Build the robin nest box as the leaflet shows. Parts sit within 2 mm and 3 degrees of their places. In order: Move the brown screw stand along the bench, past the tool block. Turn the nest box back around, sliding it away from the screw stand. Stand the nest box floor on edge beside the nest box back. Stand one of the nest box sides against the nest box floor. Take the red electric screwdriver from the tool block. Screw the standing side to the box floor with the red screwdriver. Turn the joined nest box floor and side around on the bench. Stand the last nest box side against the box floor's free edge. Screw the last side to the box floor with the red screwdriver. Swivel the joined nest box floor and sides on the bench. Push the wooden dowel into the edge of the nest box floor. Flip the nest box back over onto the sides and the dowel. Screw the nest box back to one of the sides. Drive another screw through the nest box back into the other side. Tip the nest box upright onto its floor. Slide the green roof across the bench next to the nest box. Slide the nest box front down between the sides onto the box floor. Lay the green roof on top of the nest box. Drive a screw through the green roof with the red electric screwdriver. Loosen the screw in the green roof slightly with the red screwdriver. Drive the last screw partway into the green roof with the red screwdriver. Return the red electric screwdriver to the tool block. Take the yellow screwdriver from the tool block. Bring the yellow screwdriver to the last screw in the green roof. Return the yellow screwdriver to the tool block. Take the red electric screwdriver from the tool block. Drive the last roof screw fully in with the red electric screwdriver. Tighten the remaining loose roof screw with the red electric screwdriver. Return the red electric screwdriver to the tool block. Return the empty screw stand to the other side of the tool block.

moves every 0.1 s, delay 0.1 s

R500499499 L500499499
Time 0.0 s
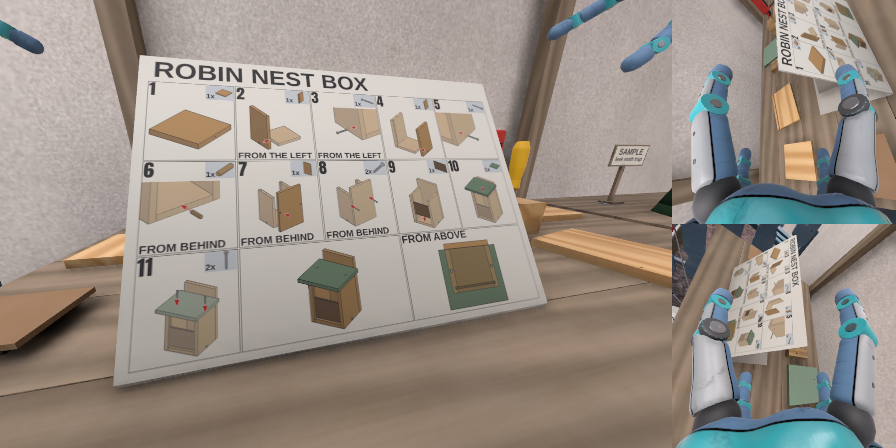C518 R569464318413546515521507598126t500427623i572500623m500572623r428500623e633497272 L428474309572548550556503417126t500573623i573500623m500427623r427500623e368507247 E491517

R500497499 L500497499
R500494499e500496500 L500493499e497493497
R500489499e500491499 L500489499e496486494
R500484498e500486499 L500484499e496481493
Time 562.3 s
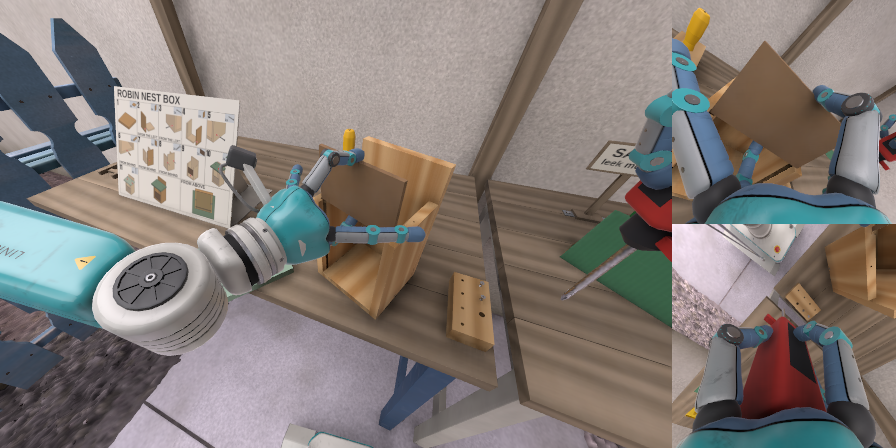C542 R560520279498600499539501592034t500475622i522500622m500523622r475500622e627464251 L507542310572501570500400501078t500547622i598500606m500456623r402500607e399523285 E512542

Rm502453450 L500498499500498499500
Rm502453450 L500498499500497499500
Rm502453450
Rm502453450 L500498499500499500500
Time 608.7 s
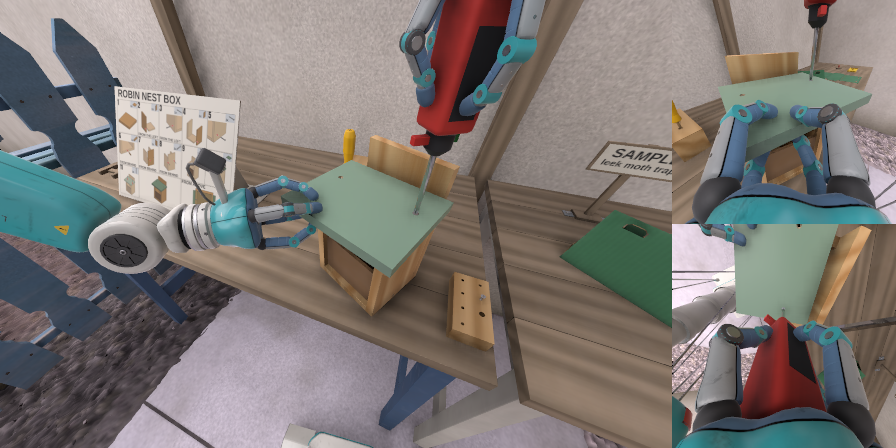C542 R528514308498600500598502520034t500476622i522500622m500523622r474500622e594462277 L493551312597501524518430431018t500518622i519500622m500487622r487500622e386503292 E512542

Lt501471480i456498437m502545447r542496442
Lt501471480i456498437m502545447r542496442
Lt501471480i456498437m502545447r542496442
Lt501471480i456498437m502545447r542496442
Lt501471480i456498437m502545447r542496442
Lt501471480i456498437m502545447r542496442
Lt501471480i456498437m502545447r542496442
Lt501471480i456498437m502545447r542496442
Lt501471480i456498437m502545448r542496442
Lt501471480i456498437m502545447r542496442
Lt501471480i456498437m502545447r542496442
Lt501471480i456498437m502545447r542496442
Lt501471480i456498437m502545447r542496442
Lt501471480i456498437m502545447r542496442
Lt501471480i456498437m502545447r542496442
Lt501471480i456498437m502545447r542496442
Lt501471480i456498437m502545447r542496442
Lt501471480i456498437m502545447r542496442
R502511499 Lt501471480i456498437m502545447r542496442
R502509499 Lt501471480i456498437m502545447r542496442
R501506499 Lt501471480i456498437m502545447r542496442
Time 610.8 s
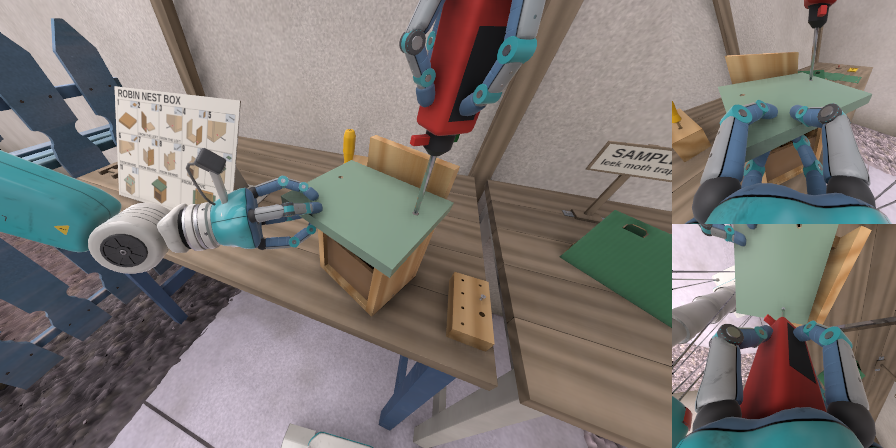C542 R528514308498600500598502520034t500476622i522500622m500523622r474500622e594462277 L493551312597501524518430431018t500518622i519500622m500487622r487500622e386503292 E512542

R501503499 Lt501471480i456498437m502545447r542496442
R501500499 Lt501471480i456498437m502545448r542496442
R501497499 Lt501471480i456498437m502545449r542496442
R501492499 Lt501471480i456498437m502545449r542496442
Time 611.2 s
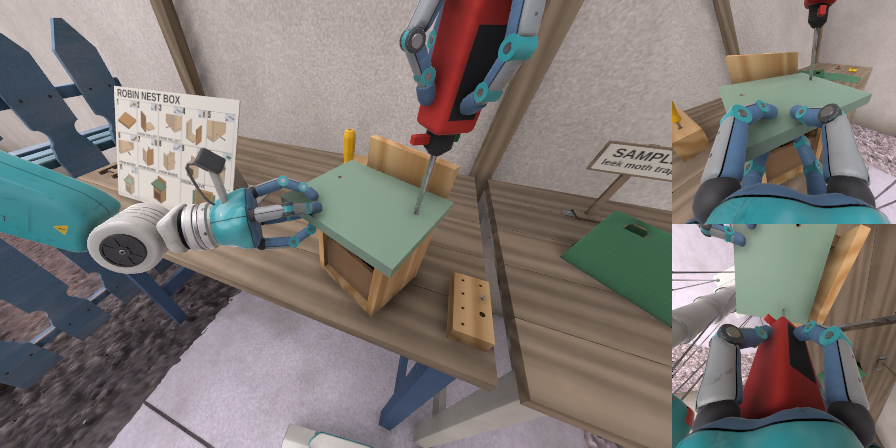C542 R528514307498600500598502518034t500475622i522500622m500523622r475500622e594462276 L493551311597501524518430431018t500518622i519500622m500487622r487500622e386503292 E512542

R501486499 Lt501471480i456498437m503545450r542496442
R500482498 Lt501471480i456498437m503545450r542496442
R500481498 Lt501471480i456498437m503545450r542496442
R500483499 Lt501471480i456498437m503545450r542496442
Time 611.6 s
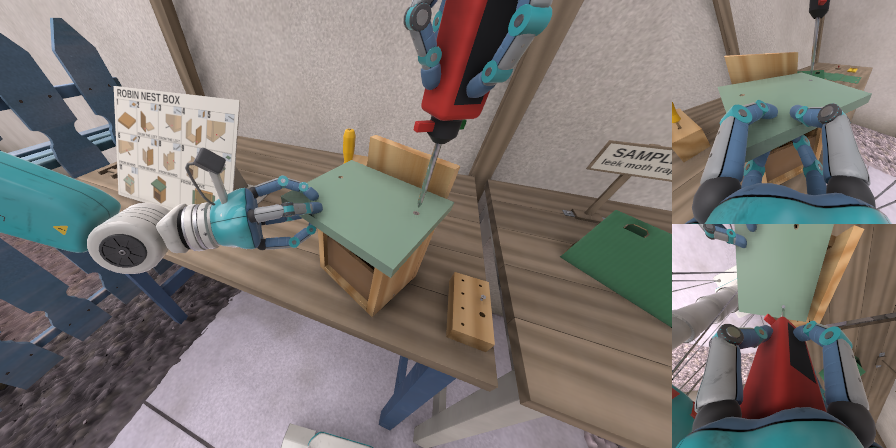C542 R528510307498600500598502518035t500475622i522500622m500523622r474500622e594460276 L493551311597501524518430431018t500518622i519500622m500487622r487500622e386503292 E512542

Lt501471480i456498437m503545450r542496442
Lt501471480i456498437m503545450r542496442
Lt501471480i456498437m503545450r542496442
R500498498 Lt501471480i456498437m503545450r542496442
Lt501471480i456498437m503545450r542496442
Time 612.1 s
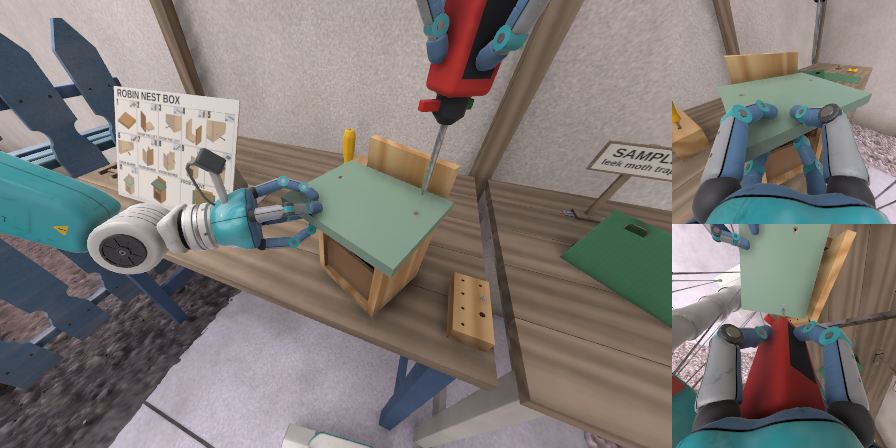C542 R528506307498600500598502517035t500475622i522500622m500523622r474500622e594458276 L493551311597501524518430431018t500518622i519500622m500487622r487500622e386503291 E512542

Lt501471480i456498437m503545450r542496442
Lt501471480i456498437m503545450r542496442
R501498498 Lt501471480i456498437m503545450r542496442
Lt501471480i456498437m503545450r542496442
Lt501471480i456498437m503545450r542496442
Lt501471480i456498437m503545450r542496442
Lt501471480i456498437m503545450r542496442
L501498500500501499500t501471480i456498437m503545450r542496442
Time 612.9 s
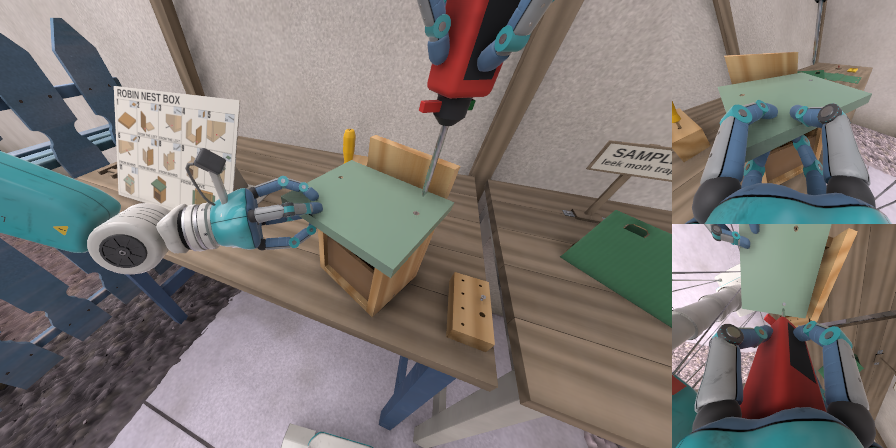C542 R528506307498600500598502517035t500475622i522500622m500523622r474500622e594458276 L493551311597501524518430431018t500518622i519500622m500487622r487500622e386503291 E512542

L501498501500502499500t501471480i456498437m503545450r542496442
L501498502500503499500t501471480i456498437m503545451r542496442
L501499503500503499500t501471480i456498438m503545451r542496443
L501499503500503500500t500464467i454500447m500544442r543500444
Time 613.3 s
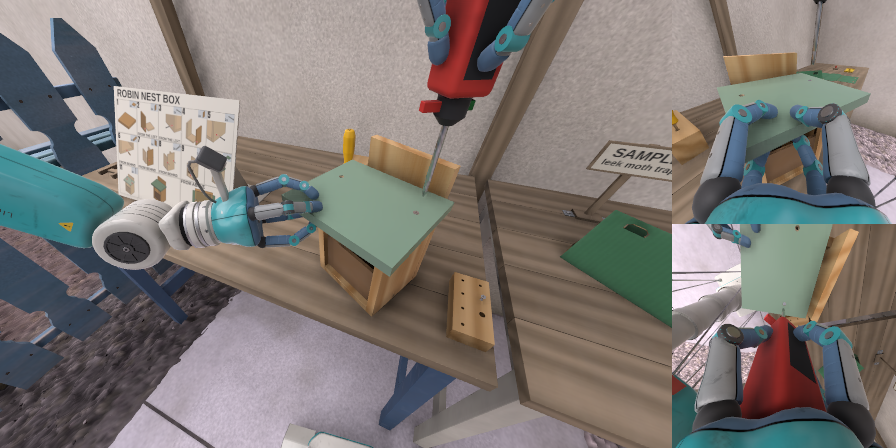C542 R528506307498600500598502517035t500475622i522500622m500523622r474500622e594458276 L493551312598501521516430431018t500518622i519500622m500487623r487500622e387502293 E512542

L501499503500503500500
R500498499 L502499502500503499500
L502498502500503499500
L502498502500503499500
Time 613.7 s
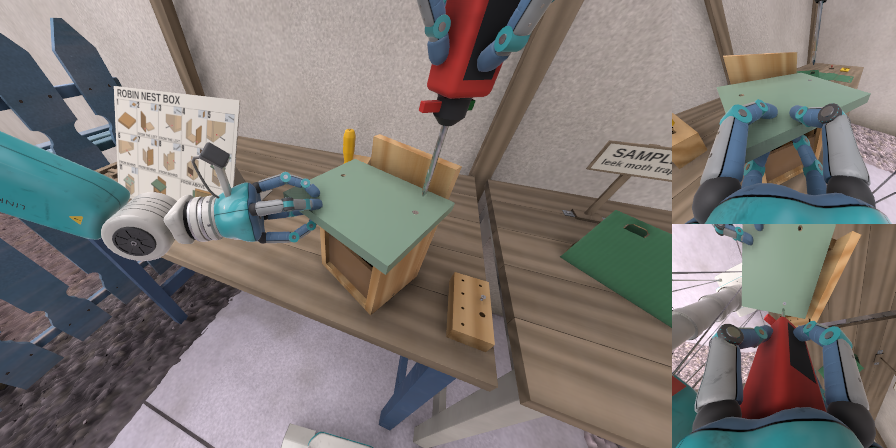C542 R528506307498600500598502517035t500475622i522500622m500523622r474500622e594458276 L493551314598501517513430430017t500518622i519500622m500487623r487500622e388500295 E512542

L502498502500503499500
L502498502500503499500
L502498502500503499500
hold
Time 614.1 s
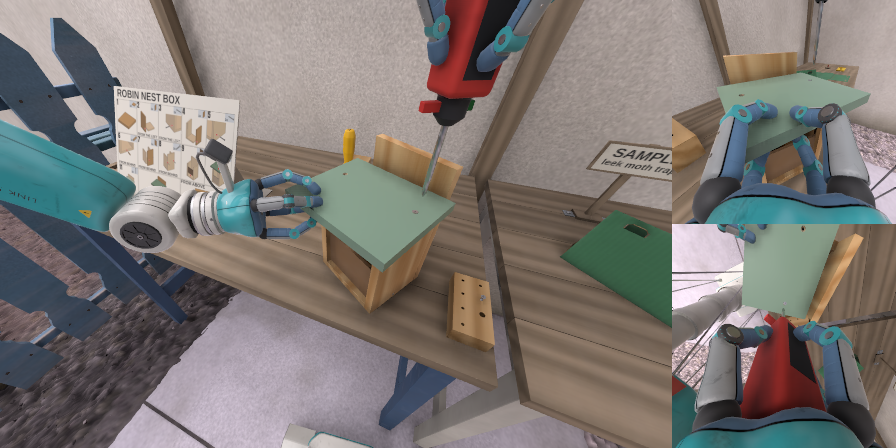C542 R528506307498600500598502517035t500475622i522500622m500523622r474500622e594458276 L493551315599501514511430430017t500518622i519500622m500487623r487500622e390499297 E512542

hold
hold
R500497494500502500500
R500498489500505500500
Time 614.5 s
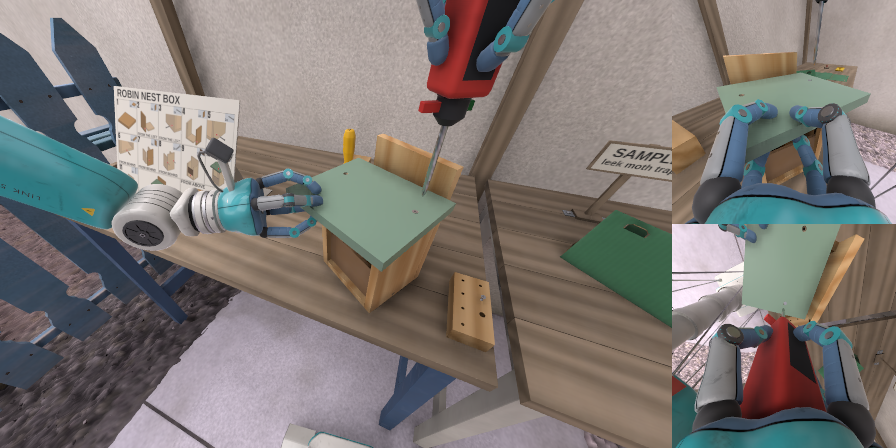C542 R528506307498600500599502517035t500475622i522500622m500523622r474500622e594458276 L493551315599501514511430430017t500518622i519500622m500487623r487500622e390498297 E512542

R499498482500508500500
R498498475500511500500
R498497468500515500500
R498498464500518500500
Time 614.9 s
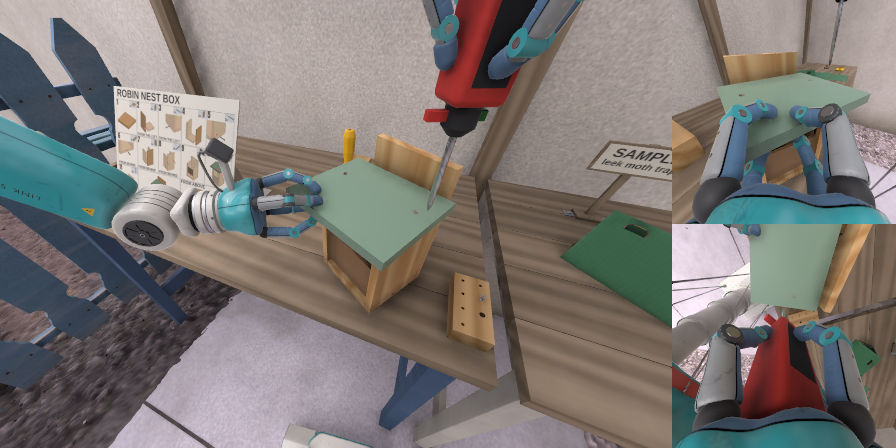C542 R527506297498600500600502500035t500475622i522500622m500523622r474500622e597457275 L493551315599501514511430430017t500518622i519500622m500487623r487500622e390498297 E512542

R498500464500519500500
R496502466500519499500
R497509472500519499500
R498516479500519500500
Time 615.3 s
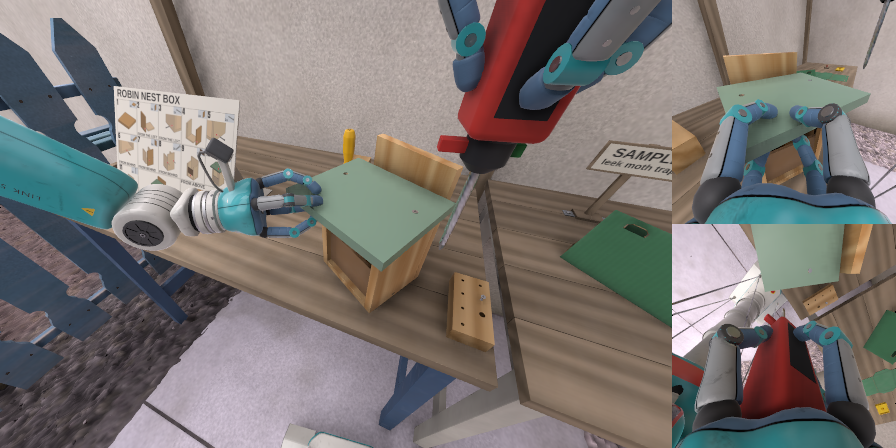C542 R525507285499600501597501476035t500475622i522500622m500523622r474500622e598456274 L493551315599501514511430430017t500518622i519500622m500487623r487500622e390499297 E512542

R499524488499519500500
R500529494499519500500
R500533497500519500500
R501534499500518500500
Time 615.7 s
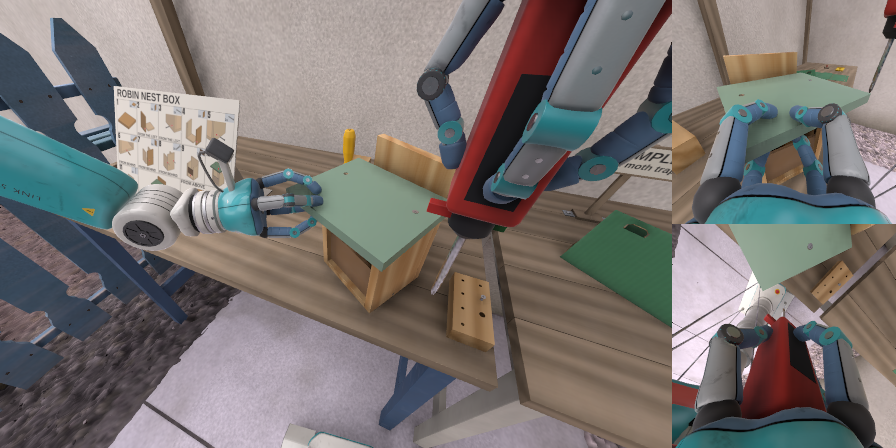C542 R525519280500600500586501450035t500475622i522500622m500523622r474500622e598461275 L493551315599501514511430430017t500518622i519500622m500487623r487500622e390499297 E512542

R500533499500518500500
R499531500500517500500
R498527501501513500500
R497521502501510500500
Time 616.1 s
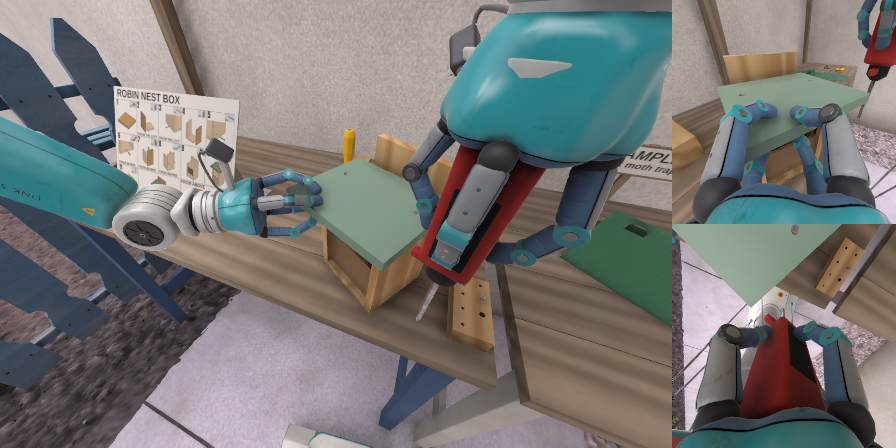C542 R525535281500600501570501428034t500475622i522500622m500523622r474500622e597472275 L493551315599501514511430430017t500518622i519500622m500487623r487500622e390499297 E512542

R496513503500506500500
R496507504500503500500
R497503503
R497501501
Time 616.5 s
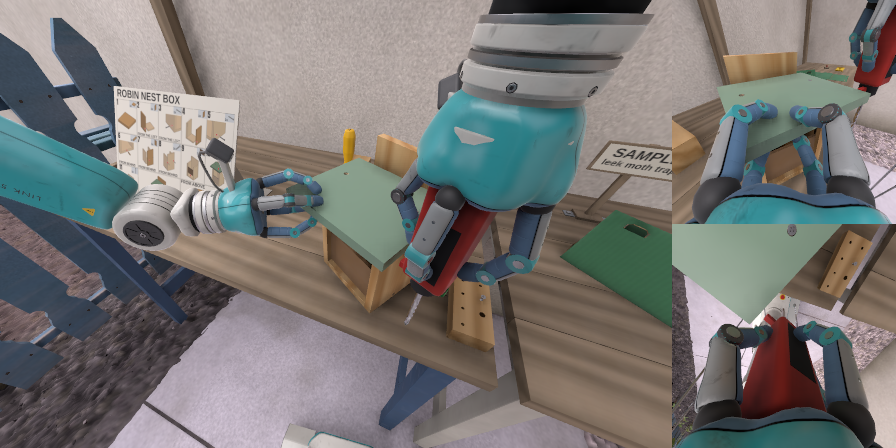C542 R523540283500600501565501424034t500475622i522500622m500523622r474500622e595476276 L493551315599501514511430430017t500518622i519500622m500487623r487500622e390499297 E512542

R499499500
hold
hold
R500497499 Lt500465469m500544441r543500443
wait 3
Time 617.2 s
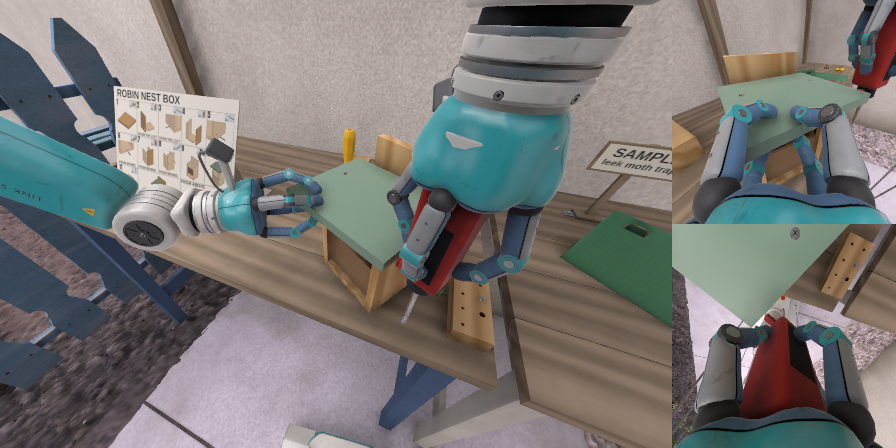C542 R523541283500600501565501424034t500475622i522500622m500523622r474500622e595476276 L493551315599501514511430430017t500518622i519500622m500487623r487500622e390499297 E512542

R500497500
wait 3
R500498498
R501498497
R502498496
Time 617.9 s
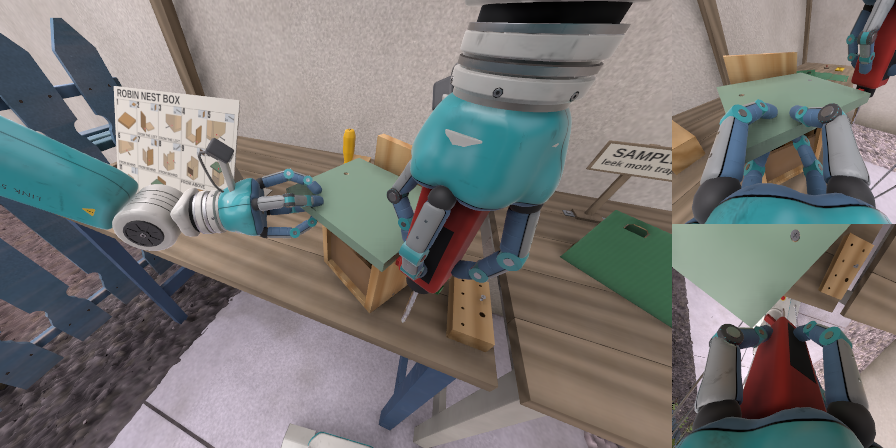C542 R523541283500600501565501424034t500475622i522500622m500523622r474500622e594476276 L493551315599501514511430430017t500518622i519500622m500487623r487500622e390499297 E512542

R503498496
R503498496
R502498496
R502498496
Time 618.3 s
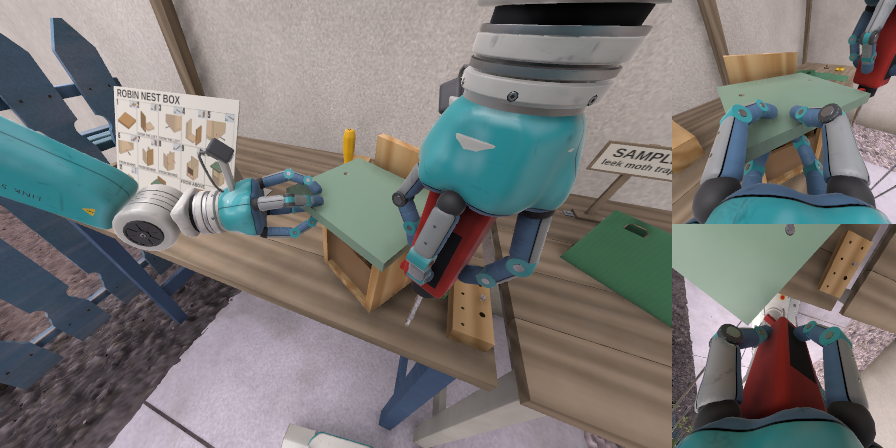C542 R524541282500600501565501424034t500475622i522500622m500523622r474500622e596476275 L493551315599501514511430430017t500518622i519500622m500487623r487500622e390499297 E512542

R502498496
R503498496
R503498496
R502498496
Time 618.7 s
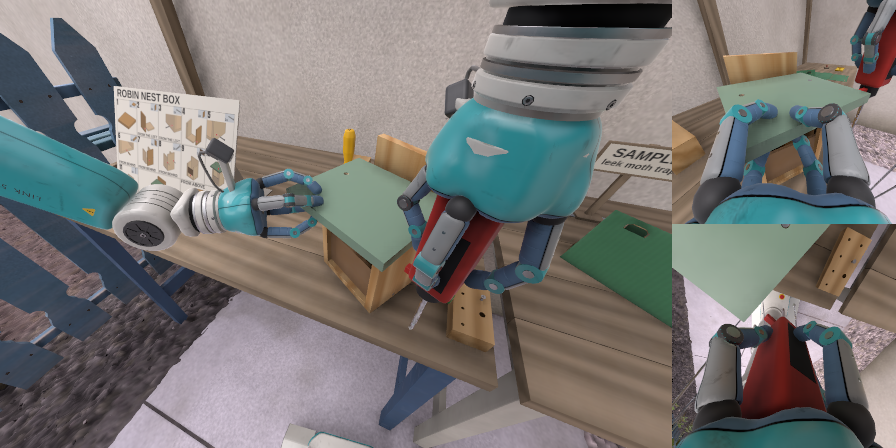C542 R525541281500600501565501424034t500475622i522500622m500523622r474500622e597476275 L493551315599501514511430430017t500518622i519500622m500487623r487500622e390499297 E512542

hold
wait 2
R499498500
R498498501
R497497502
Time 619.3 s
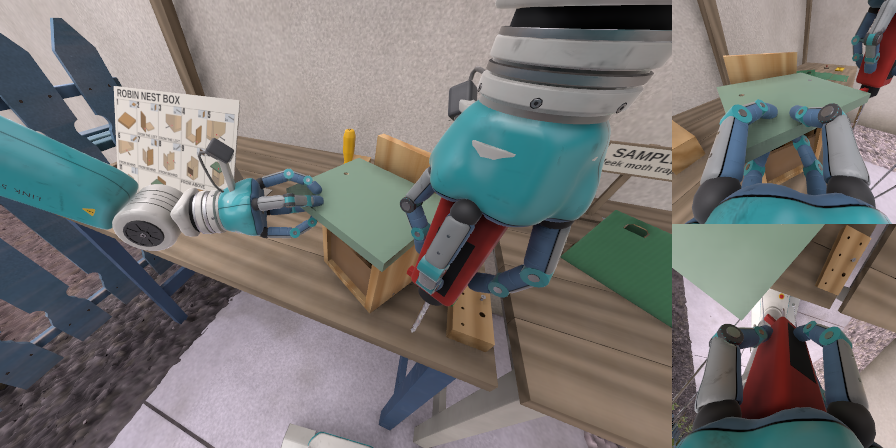C542 R525541281500600501565501424034t500475622i522500622m500523622r474500622e597476275 L493551315599501514511430430017t500518622i519500622m500487623r487500622e390499297 E512542

R497497502
R497498502
R497498502
R496497502
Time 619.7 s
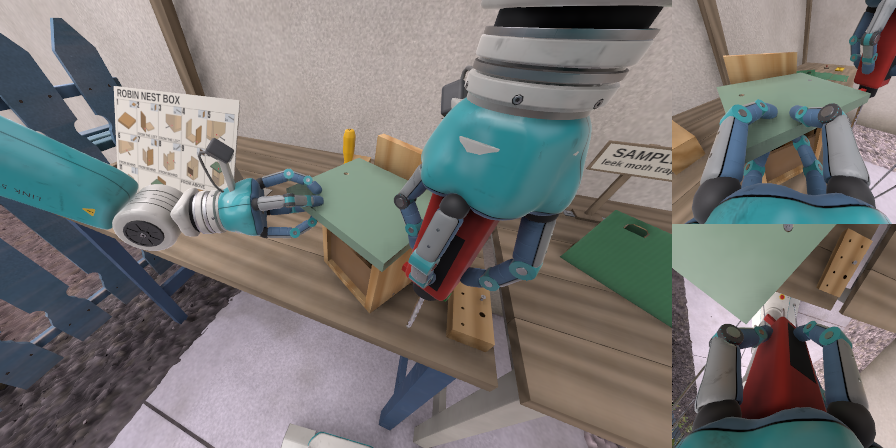C542 R524541282500600501565501424034t500475622i522500622m500523622r474500622e595476276 L493551315599501514511430430017t500518622i519500622m500487623r487500622e390499297 E512542

R496497502
R497498503
R497498503
R497498502
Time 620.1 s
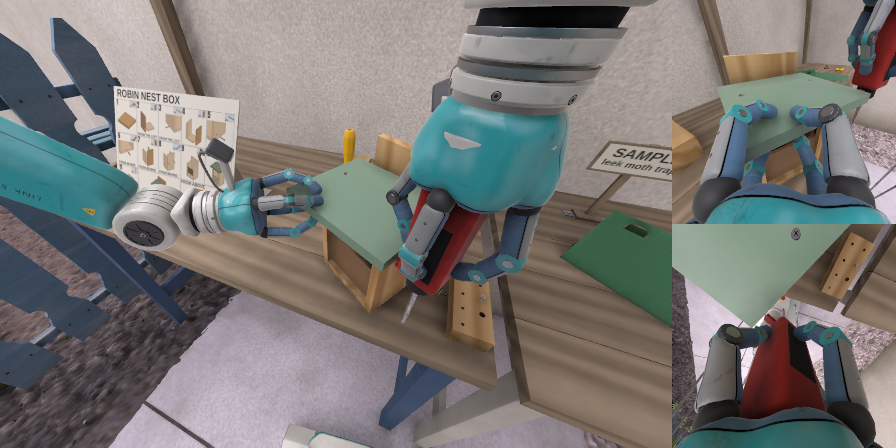C542 R522541284500600501565501424034t500475622i522500622m500523622r474500622e594476276 L493551315599501514511430430017t500518622i519500622m500487623r487500622e390499297 E512542

R497497502
R497497503
R496498503
R496498503
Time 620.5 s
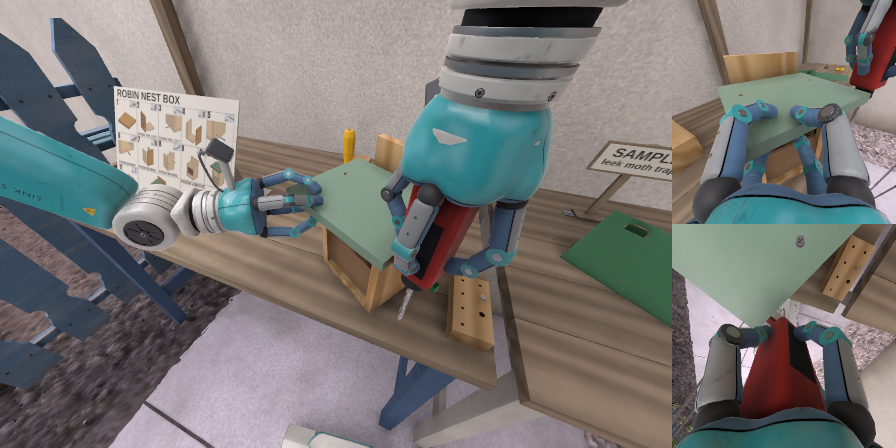C542 R521541285500600501565500424034t500476622i522500622m500523622r474500622e593476277 L493551315599501514511430430017t500518622i519500622m500487623r487500622e390499297 E512542

R497498502
R498497501
hold
R499498500501500501500
